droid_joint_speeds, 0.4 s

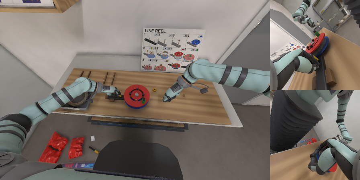R joints 72 64 -76 107 136 -70 -53, 390 -146 118, 1 0 -100, -45 89 -1, 3, tips 15 26 90, 15 47 91, 5 36 56. L joints 29 53 -38 99 113 -53 -43, 443 159 39, 8 -29 -95, -25 92 -30, 0, tips 12 -43 102, 18 -46 105, 4 -40 103. Torso joints 253. Base. Camera 123 5 588, 56 6 -82, 8 -100 -1

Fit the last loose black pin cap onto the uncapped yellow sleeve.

[0.26, -0.58, -0.08, -0.20, -0.20, 0.14, 0.41, 1.00, 0.000, 0.000, 0.000, 0.000, 0.000, 0.000, 0.000, 0.001, -0.004, 0.00, 0.00, 0.00, 0.00, 0.00, 0.00, 0.00, 1.00, 0.000, 0.000, 0.000, 0.000, 0.000, 0.000, 0.000, 0.000, 0.000, 0.000, 0.000, 0.000, 0.000]
